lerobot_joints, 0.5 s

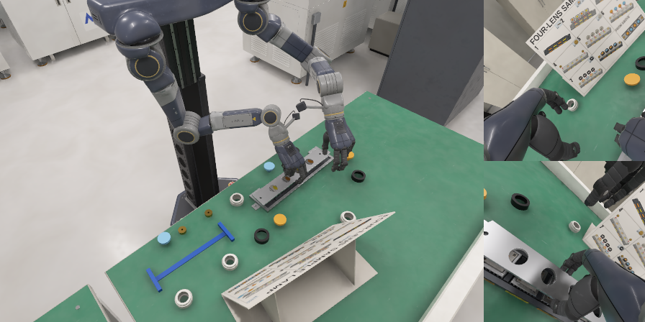R joints -68 19 24 82 -34 -75 45, 428 77 47, -3 -2 -100, 100 -1 -3, 50, tips 15 16 125, 24 81 125, 6 81 125, -9 42 57, -21 40 52. L joints 44 54 -77 95 43 -68 18, 539 124 172, 0 0 -100, -90 43 0, 61, tips 15 -9 125, 24 -84 125, 6 -85 125, -10 -40 66, -22 -39 59. Torso joints 658. Base. Camera 891 -544 906, -53 45 -72, 66 75 -3
{"right_j1.pos": -67.8, "right_j2.pos": 19.2, "right_j3.pos": 24.3, "right_j4.pos": 82.0, "right_j5.pos": -33.6, "right_j6.pos": -74.6, "right_j7.pos": 45.0, "right_grip.pos": 52, "right_thumb_x.pos": 15.2, "right_thumb_y.pos": 15.9, "right_thumb_z.pos": 124.6, "right_index_x.pos": 23.7, "right_index_y.pos": 81.1, "right_index_z.pos": 125.4, "right_middle_x.pos": 6.4, "right_middle_y.pos": 81.1, "right_middle_z.pos": 125.5, "right_ring_x.pos": -9.5, "right_ring_y.pos": 41.5, "right_ring_z.pos": 57.3, "right_little_x.pos": -21.2, "right_little_y.pos": 40.4, "right_little_z.pos": 52.3, "left_j1.pos": 44.3, "left_j2.pos": 53.5, "left_j3.pos": -76.5, "left_j4.pos": 95.3, "left_j5.pos": 43.1, "left_j6.pos": -68.4, "left_j7.pos": 17.6, "left_grip.pos": 63, "left_thumb_x.pos": 15.4, "left_thumb_y.pos": -8.9, "left_thumb_z.pos": 124.6, "left_index_x.pos": 23.9, "left_index_y.pos": -84.5, "left_index_z.pos": 125.2, "left_middle_x.pos": 6.4, "left_middle_y.pos": -84.6, "left_middle_z.pos": 125.0, "left_ring_x.pos": -10.3, "left_ring_y.pos": -40.3, "left_ring_z.pos": 65.9, "left_little_x.pos": -21.7, "left_little_y.pos": -39.3, "left_little_z.pos": 59.2, "t1.pos": 658.1, "forward.pos": 0.0, "left.pos": 0.0, "turn_left.pos": 0.0}

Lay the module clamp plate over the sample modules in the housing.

{"right_j1.pos": -69.1, "right_j2.pos": 19.4, "right_j3.pos": 23.4, "right_j4.pos": 83.2, "right_j5.pos": -34.0, "right_j6.pos": -74.9, "right_j7.pos": 46.6, "right_grip.pos": 37, "right_thumb_x.pos": 17.3, "right_thumb_y.pos": 44.9, "right_thumb_z.pos": 117.5, "right_index_x.pos": 22.7, "right_index_y.pos": 66.9, "right_index_z.pos": 123.5, "right_middle_x.pos": 5.7, "right_middle_y.pos": 65.4, "right_middle_z.pos": 122.1, "right_ring_x.pos": -10.0, "right_ring_y.pos": 42.1, "right_ring_z.pos": 56.7, "right_little_x.pos": -21.0, "right_little_y.pos": 41.0, "right_little_z.pos": 51.6, "left_j1.pos": 44.3, "left_j2.pos": 53.5, "left_j3.pos": -76.6, "left_j4.pos": 95.3, "left_j5.pos": 43.1, "left_j6.pos": -68.4, "left_j7.pos": 17.6, "left_grip.pos": 64, "left_thumb_x.pos": 15.5, "left_thumb_y.pos": -8.8, "left_thumb_z.pos": 124.6, "left_index_x.pos": 23.8, "left_index_y.pos": -83.8, "left_index_z.pos": 125.1, "left_middle_x.pos": 6.5, "left_middle_y.pos": -84.4, "left_middle_z.pos": 124.9, "left_ring_x.pos": -10.3, "left_ring_y.pos": -40.3, "left_ring_z.pos": 65.9, "left_little_x.pos": -21.5, "left_little_y.pos": -39.3, "left_little_z.pos": 59.3, "t1.pos": 658.3, "forward.pos": 0.1, "left.pos": 0.0, "turn_left.pos": 0.0}
